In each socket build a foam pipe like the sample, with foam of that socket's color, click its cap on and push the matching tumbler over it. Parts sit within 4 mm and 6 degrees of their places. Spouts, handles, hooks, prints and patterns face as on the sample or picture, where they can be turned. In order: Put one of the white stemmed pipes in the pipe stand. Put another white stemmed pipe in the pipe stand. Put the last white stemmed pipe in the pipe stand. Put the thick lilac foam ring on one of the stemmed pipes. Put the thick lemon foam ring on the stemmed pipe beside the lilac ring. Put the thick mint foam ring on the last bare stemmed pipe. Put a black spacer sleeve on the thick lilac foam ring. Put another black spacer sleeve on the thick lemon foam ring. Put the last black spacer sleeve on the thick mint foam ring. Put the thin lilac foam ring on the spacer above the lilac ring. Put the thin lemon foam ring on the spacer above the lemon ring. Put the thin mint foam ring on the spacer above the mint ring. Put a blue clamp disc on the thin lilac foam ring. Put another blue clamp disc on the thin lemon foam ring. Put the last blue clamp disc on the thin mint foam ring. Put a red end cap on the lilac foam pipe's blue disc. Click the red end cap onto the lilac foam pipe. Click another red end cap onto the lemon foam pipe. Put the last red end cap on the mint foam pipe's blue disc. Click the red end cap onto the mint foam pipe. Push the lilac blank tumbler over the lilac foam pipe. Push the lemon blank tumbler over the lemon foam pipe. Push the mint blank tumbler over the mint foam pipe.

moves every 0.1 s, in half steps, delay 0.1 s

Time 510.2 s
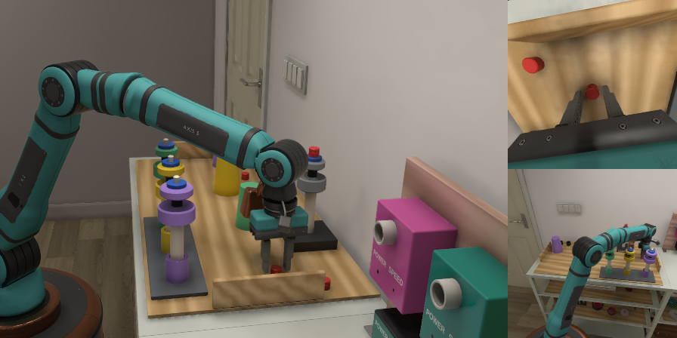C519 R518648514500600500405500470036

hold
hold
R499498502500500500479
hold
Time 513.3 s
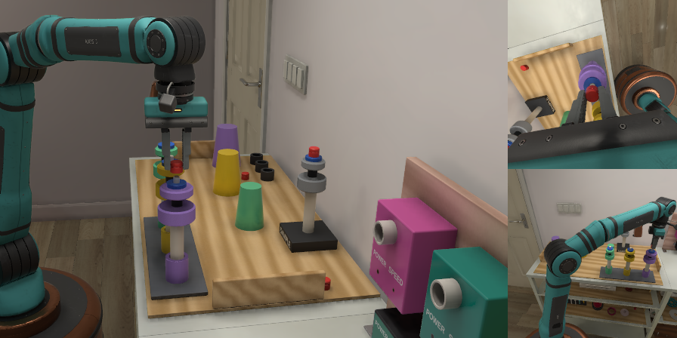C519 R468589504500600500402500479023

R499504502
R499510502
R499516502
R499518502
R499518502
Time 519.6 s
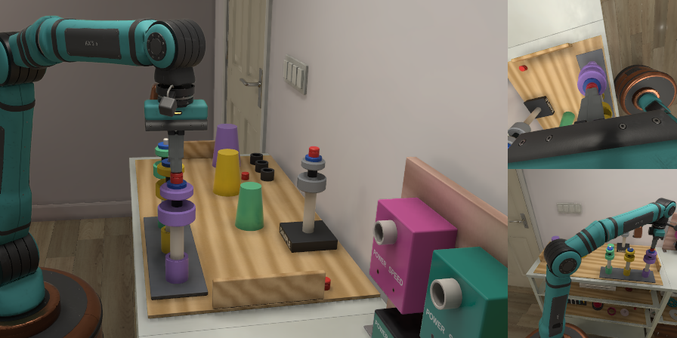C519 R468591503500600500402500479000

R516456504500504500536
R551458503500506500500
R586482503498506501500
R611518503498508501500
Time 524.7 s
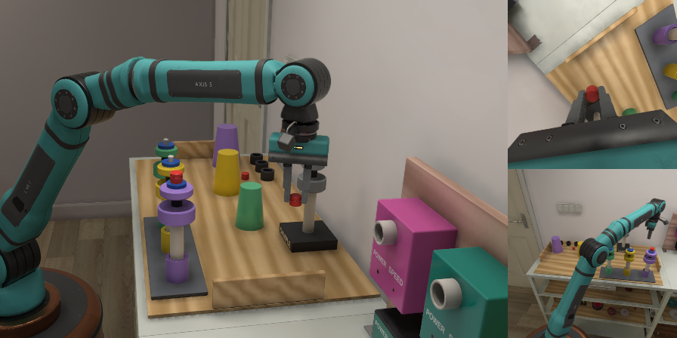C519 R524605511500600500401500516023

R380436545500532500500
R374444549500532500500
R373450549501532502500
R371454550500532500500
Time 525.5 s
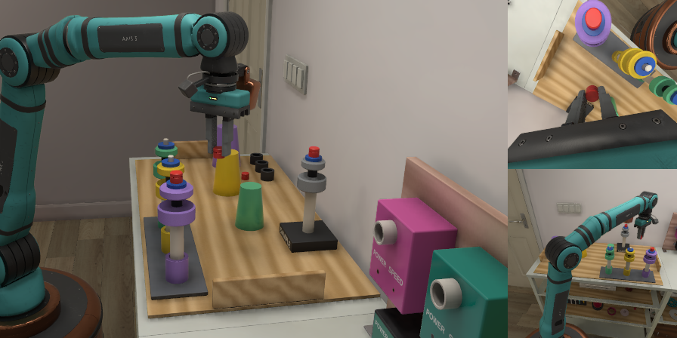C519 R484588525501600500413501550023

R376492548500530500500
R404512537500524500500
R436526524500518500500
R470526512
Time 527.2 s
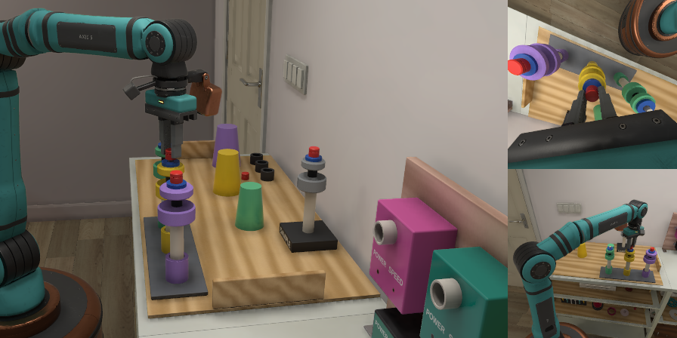C519 R461594534500600500426500567023

R498516501
R498522501
R498528501
R498536501
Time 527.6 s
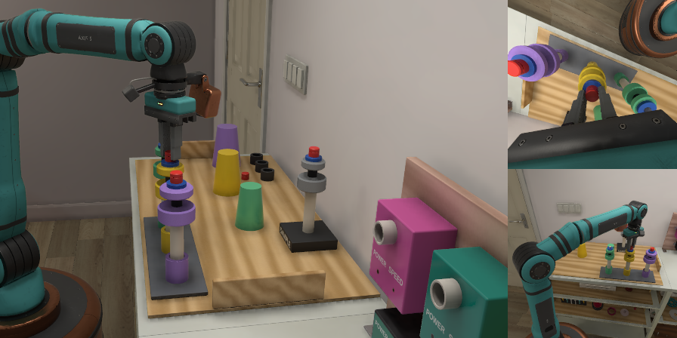C519 R461595534501600500426501567023

hold
hold
hold
hold
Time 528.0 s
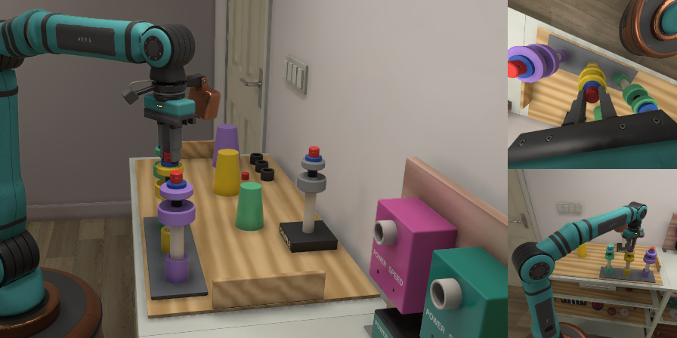C519 R461596534501600500426501567023

R500512500
R500500500501500502513
R500496500
hold
hold
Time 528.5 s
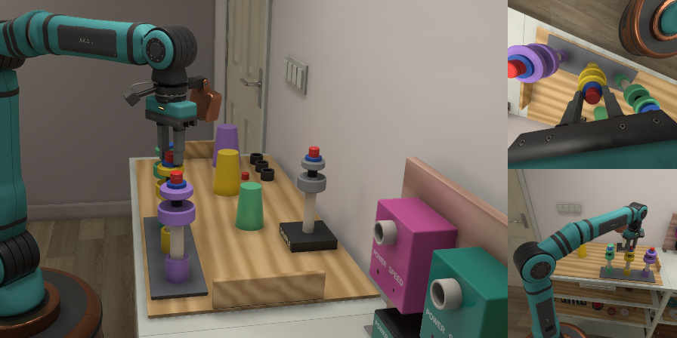C519 R461596534500600500426500567036

hold
R499496502
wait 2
R499470502
R505446509
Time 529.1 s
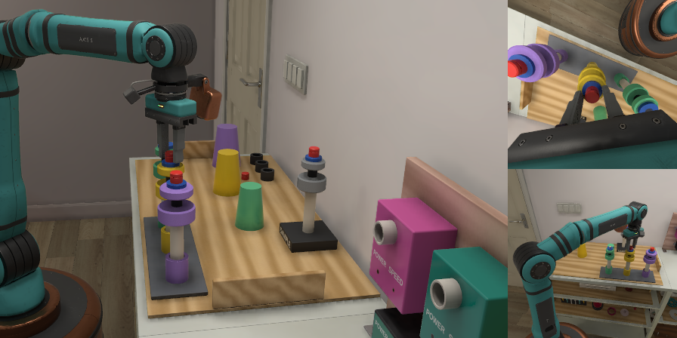C519 R461596534500600500426500567036

R524440541
R544456577
R553484612
R549502634
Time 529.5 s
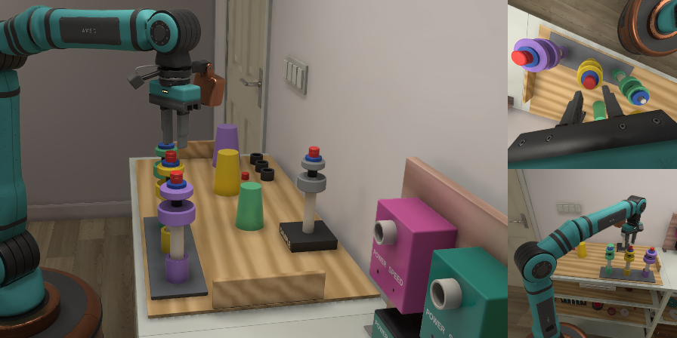C519 R464588539500600500426500567036

R535514644
R524518649
R518520650
R518522650
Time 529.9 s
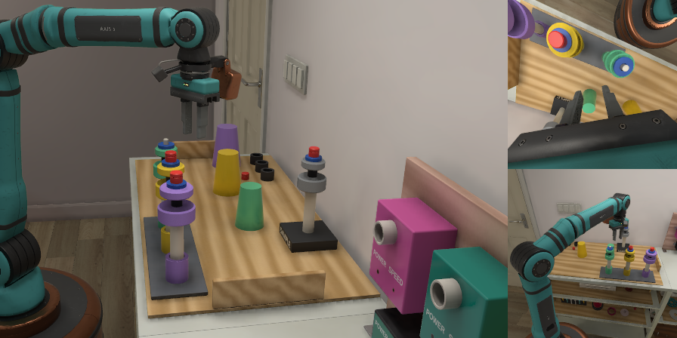C519 R471589560500600499426500567036

R522526649
R524530649502502499500
R526532648502514499500
R526532646502526499500
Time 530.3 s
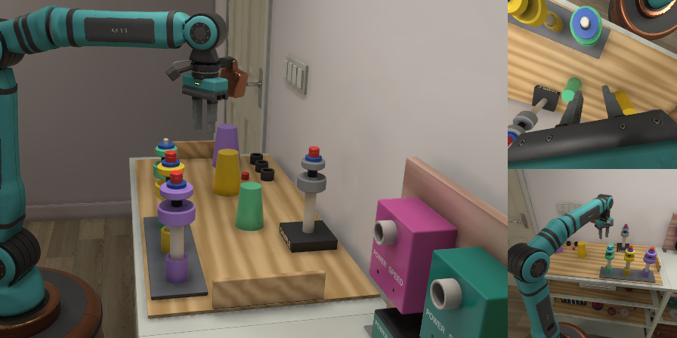C519 R474593581500600499426500567036

R527534646502536499500
R529534645501540498500
R531536645501540498500
R531540645502540499500
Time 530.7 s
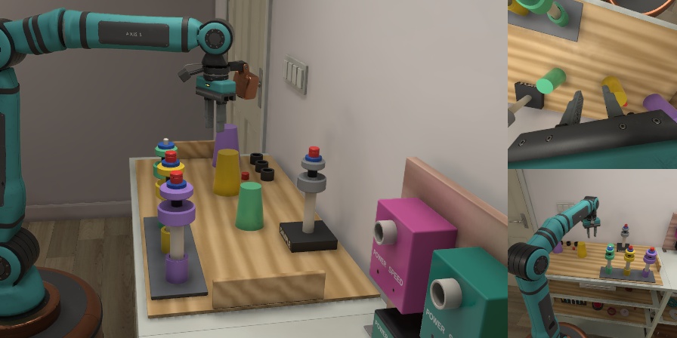C519 R480599608500600499438500579036

R533544642502540499500
R534548640502542499500
R537554635502542499500
R540562630502540499500
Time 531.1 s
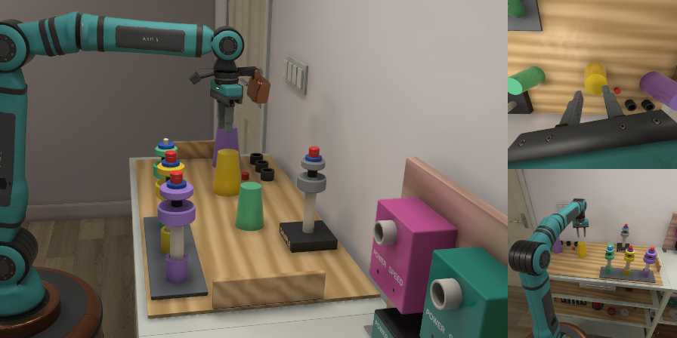C519 R485606631500600499457500590036

R542578617502534499500
R544594600502526499500
R545612573500516500500
R543620550
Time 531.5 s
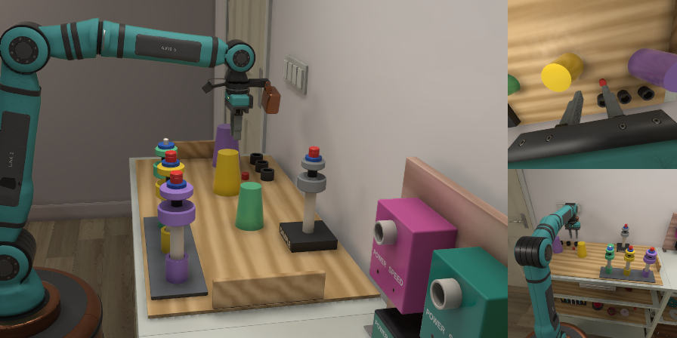C519 R491616649500600500475500597036

R535608528
R523584516
R510550508501500498500
hold
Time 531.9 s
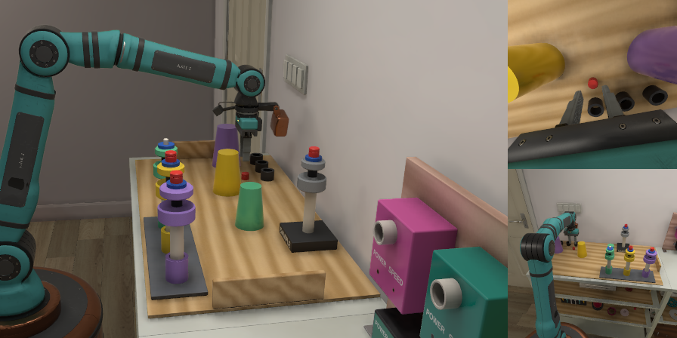C519 R499636657499600499480500598036

hold
hold
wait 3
R496498495
hold
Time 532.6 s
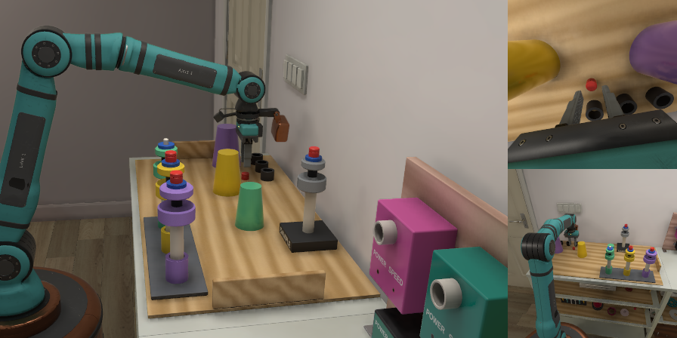C519 R499639658500600500480500598036

hold
hold
hold
R498514499
R499532498
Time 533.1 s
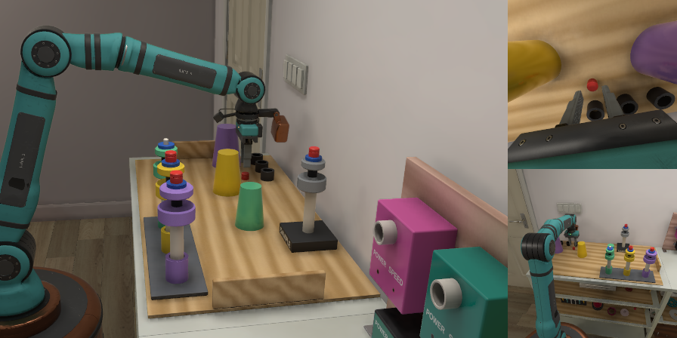C519 R499639657500600500480500598036

R499546498
R498550499
R498538499
R496524499
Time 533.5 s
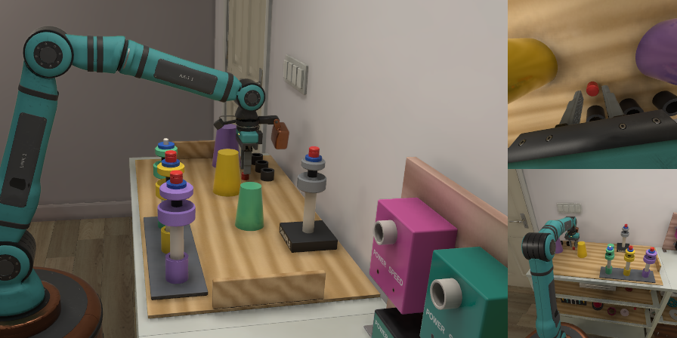C519 R500646657500600500480500598036

hold
hold
R498498499
R498498499500500500479
hold
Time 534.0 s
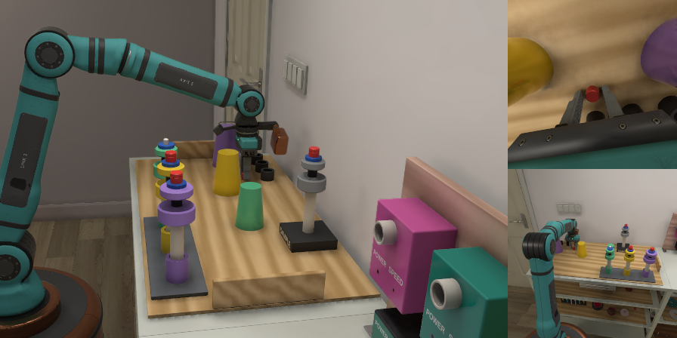C519 R499649657500600500480500598036

hold
hold
hold
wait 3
R498472499500500500490
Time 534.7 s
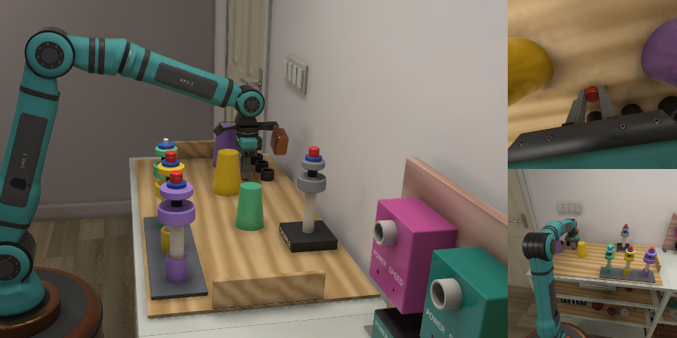C519 R499649657500600500480500598023

R497446497
R492408492
R484384486
R472372474
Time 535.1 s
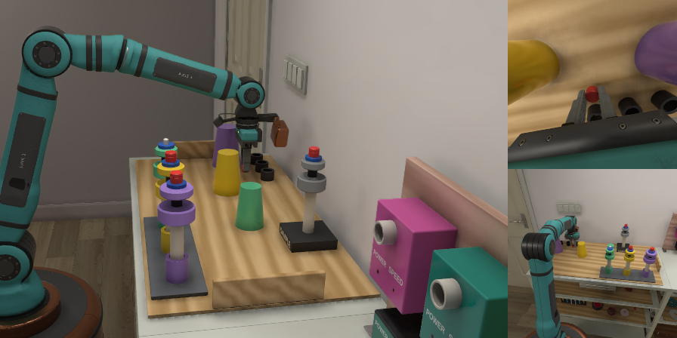C519 R499643657500600500480500598023

R461372463
R448378448
R437390436
R426402425
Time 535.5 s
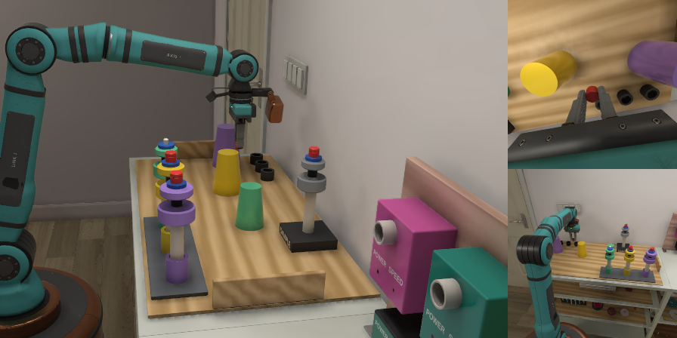C519 R493621651500600500480500598023

R418414419
R414426412
R413434408
R415438403
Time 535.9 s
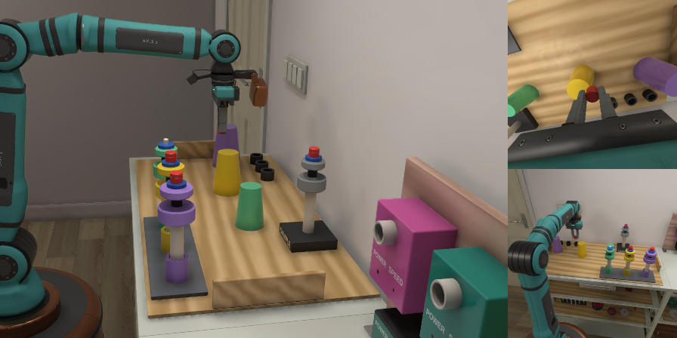C519 R480607638500600500480500598023

R420440397
R427438391
R432438388
R442438385
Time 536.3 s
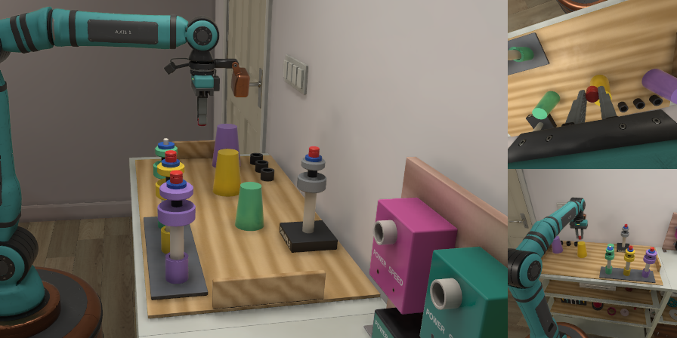C519 R468598621500600500480500598023

R447438382
R458440377
R464440375
R472440373
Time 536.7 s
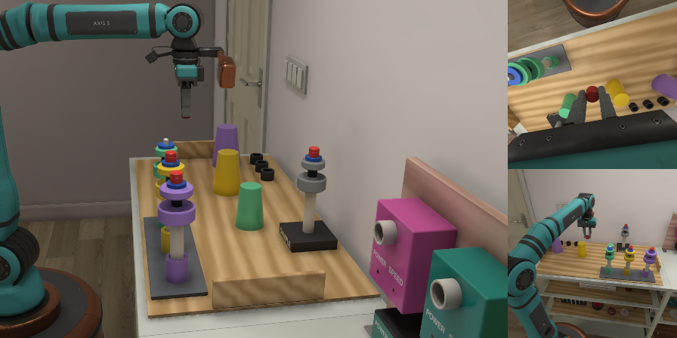C519 R460588602500600500480500598023

R477446370
R480454367
R482470366
R483504376
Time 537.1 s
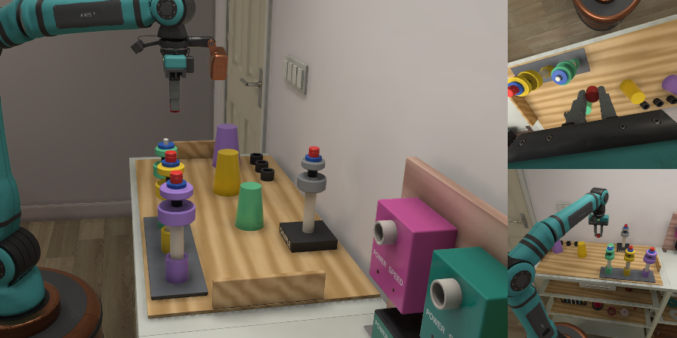C519 R456581584500600500480500598023

R485538392
R490560424
R495560458
R498542484
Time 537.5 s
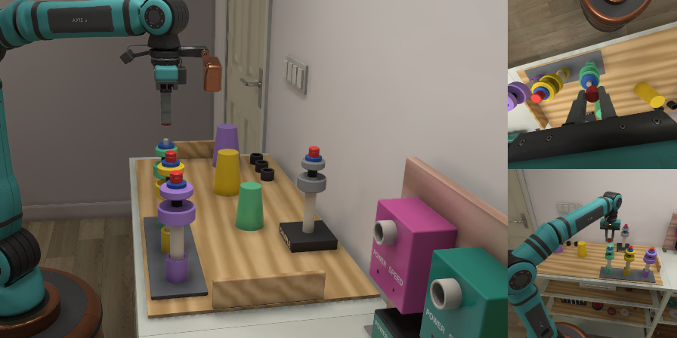C519 R454585565500600500480500598023

hold
hold
R498500501
hold
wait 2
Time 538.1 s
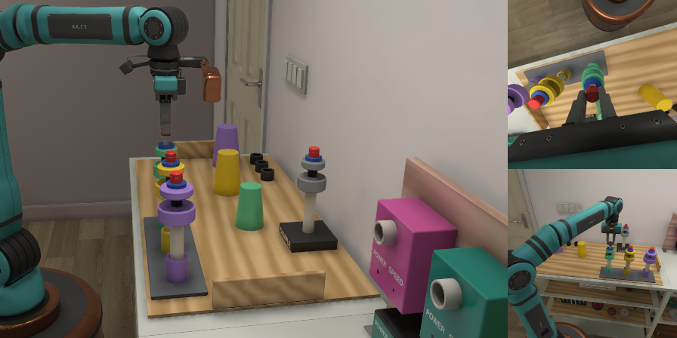C519 R454589564500600500480500598023

hold
R499498502
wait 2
R499504502
R497510503
R496516501
R498518501
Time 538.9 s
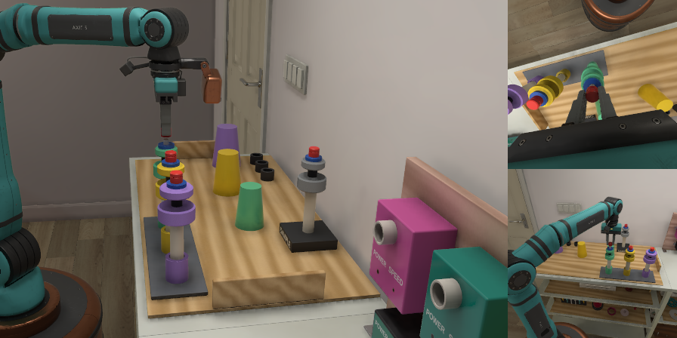C519 R454591564500600500480500598023

R498518501
R500516500
R498516501
R498514501
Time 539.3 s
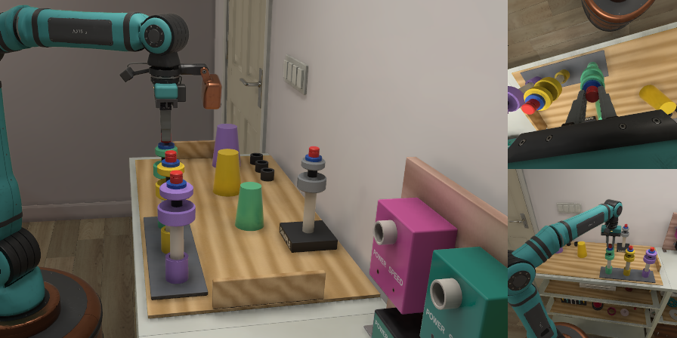C519 R454594564500600500480500598023

R499516502
R499522502
R499530502
R500536500
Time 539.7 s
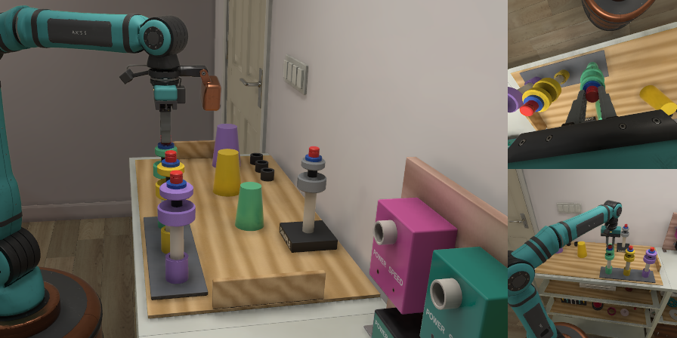C519 R454595565500600500480500598023

R500538500
hold
hold
R500528500
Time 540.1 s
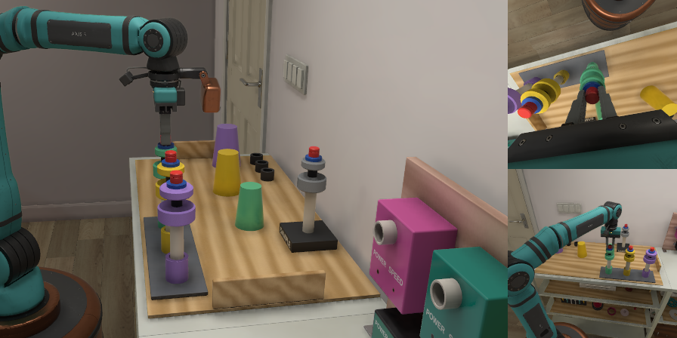C519 R454596565500600499480501598023

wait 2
R500512500
R500500500501500502513
R500498500
R498496501
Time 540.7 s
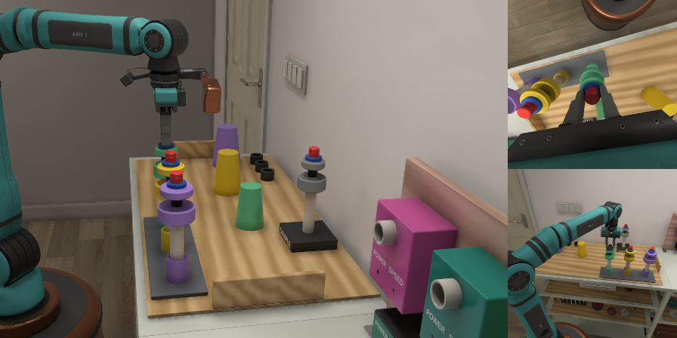C519 R454596564500600500480500598036

hold
hold
hold
hold
R498474501
